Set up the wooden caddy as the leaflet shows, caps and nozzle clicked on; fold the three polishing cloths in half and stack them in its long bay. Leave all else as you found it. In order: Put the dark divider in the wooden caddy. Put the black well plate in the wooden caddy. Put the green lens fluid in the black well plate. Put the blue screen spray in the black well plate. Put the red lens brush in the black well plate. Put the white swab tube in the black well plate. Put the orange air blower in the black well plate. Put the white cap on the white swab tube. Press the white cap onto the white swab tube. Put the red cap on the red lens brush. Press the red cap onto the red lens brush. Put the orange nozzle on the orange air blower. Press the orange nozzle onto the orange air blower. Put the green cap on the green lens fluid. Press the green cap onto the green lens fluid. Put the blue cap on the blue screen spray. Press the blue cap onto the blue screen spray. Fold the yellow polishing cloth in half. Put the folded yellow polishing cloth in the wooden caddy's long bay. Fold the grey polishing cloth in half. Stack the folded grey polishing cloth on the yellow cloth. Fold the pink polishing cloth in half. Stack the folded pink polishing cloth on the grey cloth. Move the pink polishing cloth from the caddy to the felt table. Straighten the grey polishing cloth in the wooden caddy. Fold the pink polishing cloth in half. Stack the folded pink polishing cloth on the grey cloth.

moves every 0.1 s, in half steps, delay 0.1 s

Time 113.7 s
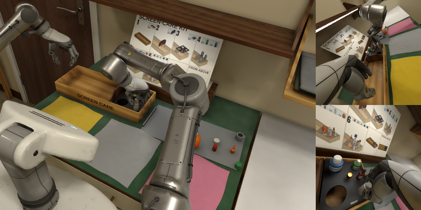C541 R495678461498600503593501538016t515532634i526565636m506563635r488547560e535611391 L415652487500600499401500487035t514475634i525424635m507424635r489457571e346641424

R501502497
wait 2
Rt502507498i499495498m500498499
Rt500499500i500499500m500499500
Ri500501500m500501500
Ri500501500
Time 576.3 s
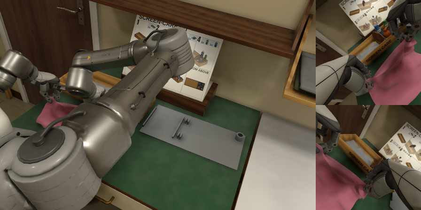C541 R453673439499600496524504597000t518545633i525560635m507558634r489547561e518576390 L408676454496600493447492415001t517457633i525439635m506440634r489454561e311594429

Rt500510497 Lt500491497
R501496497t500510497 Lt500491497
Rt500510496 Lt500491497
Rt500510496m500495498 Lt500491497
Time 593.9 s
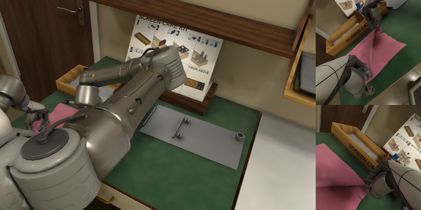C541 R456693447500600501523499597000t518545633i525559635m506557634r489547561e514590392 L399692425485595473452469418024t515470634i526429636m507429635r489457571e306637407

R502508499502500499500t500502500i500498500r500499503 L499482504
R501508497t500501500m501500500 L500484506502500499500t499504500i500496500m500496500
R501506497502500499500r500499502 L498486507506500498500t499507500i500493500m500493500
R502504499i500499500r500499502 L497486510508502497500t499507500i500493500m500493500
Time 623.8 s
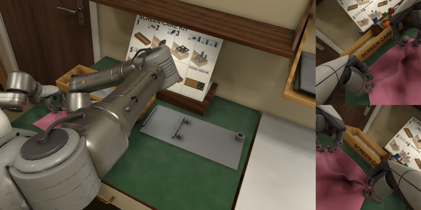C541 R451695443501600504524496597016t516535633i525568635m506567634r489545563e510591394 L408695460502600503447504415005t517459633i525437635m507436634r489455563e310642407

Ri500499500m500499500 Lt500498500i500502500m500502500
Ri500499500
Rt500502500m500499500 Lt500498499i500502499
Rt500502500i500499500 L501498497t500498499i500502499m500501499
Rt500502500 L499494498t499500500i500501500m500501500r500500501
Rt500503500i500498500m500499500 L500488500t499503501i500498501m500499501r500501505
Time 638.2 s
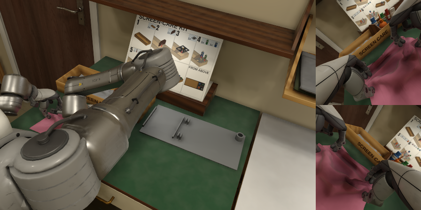C541 R449695436500600501523499597030t515529633i525576635m507575634r489545562e510593393 L406695453501600501447501415030t515471633i525426635m507425634r489455562e307642404

R503500501t500503500i500498500m500498500 Lt500496499i500503500
Rt500503500i500497500m500497500 Lt500496500m500502500
Rt500503500 Lt500497500i500502500m500502500
Rt500504500i500497500m500498500 L501500497t500498500
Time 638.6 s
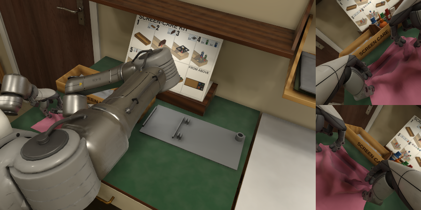C541 R449695437500600501523499597026t515531633i526574635m507573634r489545562e510592393 L406695454501600501447502415023t516467633i525428635m507428634r489455562e308642404

Rm500498500 Lt500499500i500502500r500500501
Rt500502500 Lt499500500r500500502
Rt500501500m500498500r500500501 Lr500500503
Rr500500502 Lr500501502
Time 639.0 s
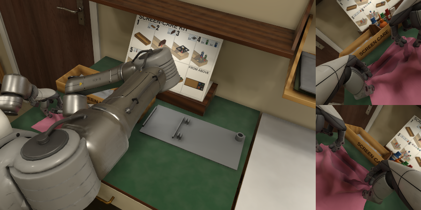C541 R449695436500600501523499597022t516533634i526572635m507571634r489545562e510592393 L406695454501600501447502415022t516467633i525429635m507429634r489455563e308642404

Rt499500500m500500501r500499503 Lt499501501i500501500m500500501r500501503
R501502497502500499500t500498501r500498509 Lt500502501r500502507
Rt500501500r500498507 Lt499500500r500501506
Rt500506498i500497499m500498499r500500502 L499500498t500495499i500504499m500503499r500500501
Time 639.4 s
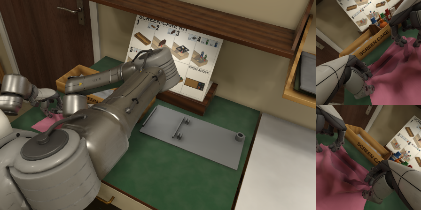C541 R449695436501600502523498597022t516533634i526571635m507570635r489543570e510593393 L406695454501600501447502415021t516467634i525429635m507429635r489457570e308642404

R501502497502500499500t500506499r500500497 Lt500495499r500500497
Rt500505499 Lt500496499r500500497
R501500497t500503500r500500497 Lt500497499i500502500r500500497
R502500499503500501500t500503499m500499500r500500497 Lt500498500r500500497
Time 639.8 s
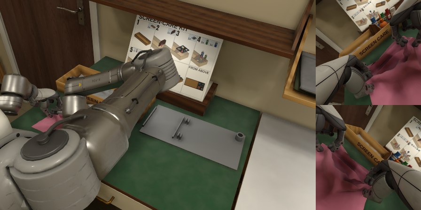C541 R449695436501600502523498597016t516536633i526569634m507568634r489543567e510593393 L406696454501600501447501415014t516463633i526433635m507432634r489456567e307642404

Rt500503499r500500497 L499500498502500499500r500500497
R504500499502500499500t500502499i499499500m500499500r500501497 Lt499499500m500501500r500499497
Rt499501500 Lt500498500i499502500m500502500
R501500497t499501500 Lt500498500
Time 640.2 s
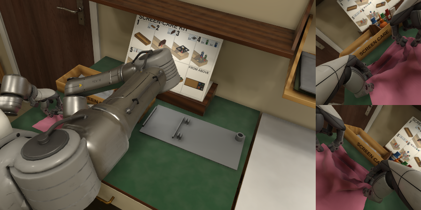C541 R449695436501600503523497597013t517539632i525568634m507567634r489544563e510593393 L406696454502600502447502415012t517462633i526433635m507433634r489456563e307642404

R501500497502500499500t499501500r500501499 Lt500498500r500499499
Rt499501500 L499500498t500498499i500503499m500502500
Rt499501500m500499500 Lt500498499
Rt499501500i500499500 Lt500498500
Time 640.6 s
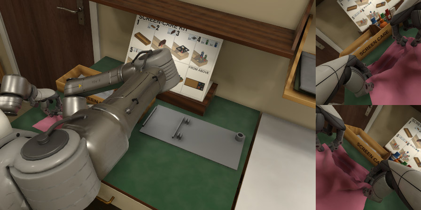C541 R449695436501600504523496597012t517539633i525568634m507567634r489545562e510593393 L406696454502600502447502415007t517459632i525436634m507435634r489455562e307642404

Rt499501500 Lt499499500
Rt499501500 Lt499499500
Rt499501500m500499500 Li500502500m500501500
Rt500502499i500499500 Lt500498500
Rt500503499i500498500m500499500r500501499 Lt500497499r500499499
Rt500503499m500499500 Lt500497499i500502500m500502500
Rt499502500r500501499 Lt500497499
Rt499501500m500499500 Lt499498500r500500499
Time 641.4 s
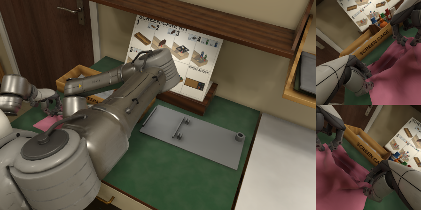C541 R449696437501600504523496597007t517542632i525566634m507565634r489547561e510593393 L406696454502600502447502415003t518457632i525438635m507437634r489454561e307642404

Rt499501500i500499500r500500499 Lt499498500i499502500
Rt499502500i500498500m500499500 Lm500502499
Rt499502500 Lt500497499i500503499
Rt499502500m500499500 Lt500497499
Ri500497500m500498500 Lt500497499i500503499
Rt500502500 Lt500497500
Rt500503499
Rt500503499i500497499m500498499 Lt500497499m499502500
Rt500503499m500497499 Lt500497499
Rt500503499 Lt500497499i499503500m500503500
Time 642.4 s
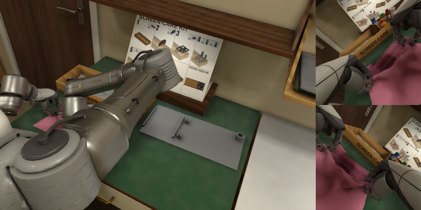C541 R449695437501600504523496597003t518544632i525563635m507563634r489546560e510593393 L406695454502600502447502415001t517456633i525439635m507439634r489454560e307642404

Rt500503500 Lt500496499i499503499
Rt500503500 Lt500496499
Rt500504498i499497499m500497499 Lt500494498i500504499m500503499
Rt500508497i499495499m499495499 Lt500490497i499506499m499505498
Rt500509497i499494499m499494498 Lt501490496i499506498
Rt500508497 Lt501490497i499506498m499506498
Rt500508497 Lt501489496i499506498
R501498497t500509497 L499498498t501489496
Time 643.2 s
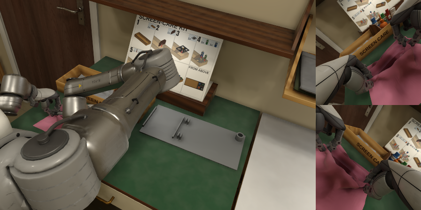C541 R449695437501600504523496597001t518545633i525562635m506561634r489546560e510593393 L406695454502600502447502415000t518456633i525440635m506440635r489454560e307642404

Rt500509497 Lt501489496i499507498
R501494497t500509497 L499494498t501489496e502492506
R501492497t500509497i499494498m500495498 L501492497t501489496e501492508
R501490497t500509497 L502490499t501489496
R501490497t500509497 L502490499t501489496
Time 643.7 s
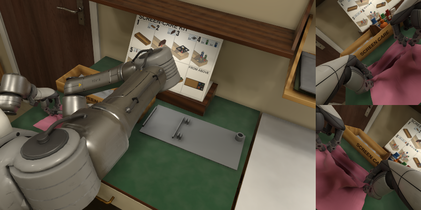C541 R449694436501600504523496597000t518545633i525562635m506560634r489546560e510592393 L406694454501600502447502415000t518456633i526440635m506441634r489454560e307641405

R501486497t500509497 L501486497t501489496m500505498
R501486497t500509497 L501484496t501489496
R501484497t500509497 L501482497t501489496
R501482497t500509497m500495498 L501482497t501489496
